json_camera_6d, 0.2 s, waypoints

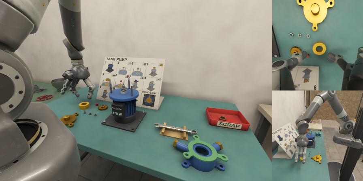R -303 29 752, 2 94 35, -92 -12 36, 64, tips 0 -45 170, 30 125 157, 0 42 172, -30 123 158. Camera 371, -2 -93 -36
{"arm": {"position": [-0.303, 0.029, 0.752], "rotation": [-0.383, 0.332, -0.862, -0.924, -0.119, 0.364], "gripper": 0.064, "thumb": [0.000, -0.045, 0.170], "index": [0.030, 0.125, 0.157], "middle": [0.000, 0.042, 0.172], "ring": [-0.030, 0.123, 0.158]}}

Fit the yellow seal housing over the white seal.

{"arm": {"position": [-0.307, 0.052, 0.764], "rotation": [-0.381, 0.341, -0.859, -0.924, -0.126, 0.360], "gripper": 0.063, "thumb": [0.000, -0.045, 0.170], "index": [0.030, 0.125, 0.157], "middle": [0.000, 0.042, 0.172], "ring": [-0.030, 0.126, 0.156]}}
